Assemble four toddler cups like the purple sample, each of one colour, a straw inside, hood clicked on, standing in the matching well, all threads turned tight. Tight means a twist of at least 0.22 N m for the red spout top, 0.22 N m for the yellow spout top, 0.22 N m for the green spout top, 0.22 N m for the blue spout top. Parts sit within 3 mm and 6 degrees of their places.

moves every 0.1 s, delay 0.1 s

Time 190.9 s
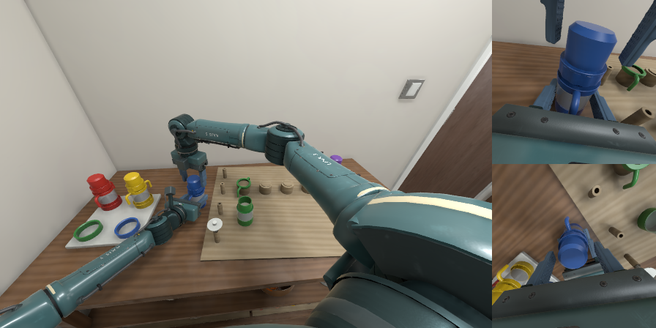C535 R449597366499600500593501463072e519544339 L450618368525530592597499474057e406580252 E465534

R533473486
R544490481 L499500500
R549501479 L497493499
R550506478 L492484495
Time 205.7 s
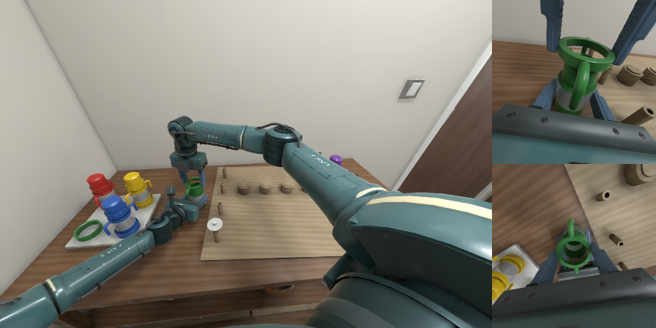C535 R449600366500600500598500480061e518545338 L450618368524531592597500475057e405577254 E465534

R500501500
R501503499
R501505499
R500506500
R500506500
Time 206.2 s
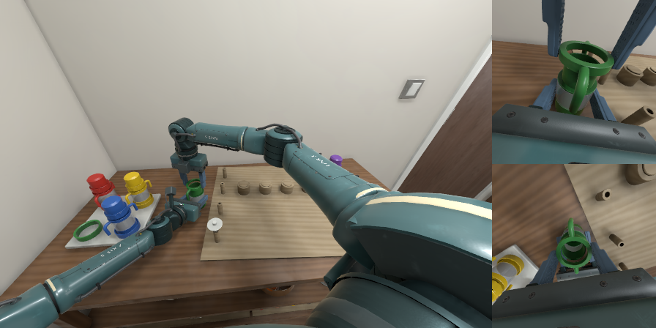C535 R449601366500600500598500480061e518546338 L450618368524531592597500475057e405577254 E465534

R500505500
R500505500
R500505500
R500506500
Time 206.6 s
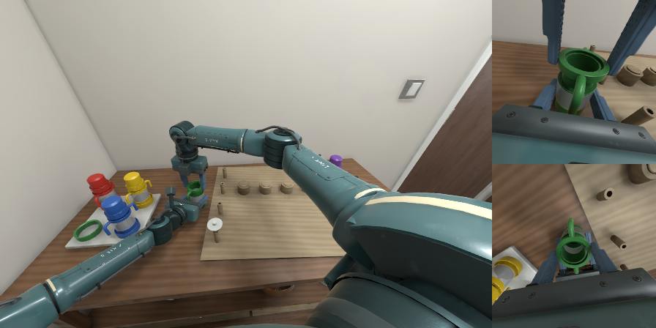C535 R449604366500600500598500480061e518547338 L450618368524531592597500475057e405577254 E465534

R500506500
R500506500
R500505500
R500505500
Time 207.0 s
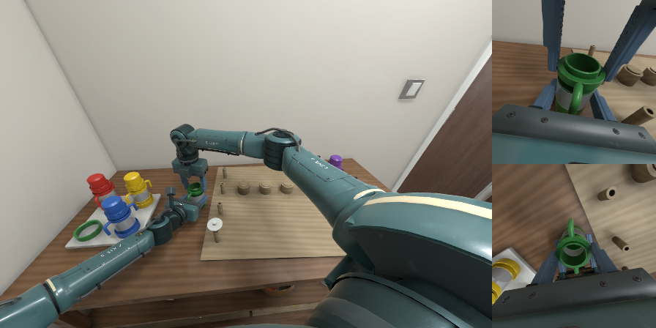C535 R449606366500600500598500480061e518548338 L450618368524531592597500475057e405577254 E465534

R500505500
R500506500
R500505500
R500503500
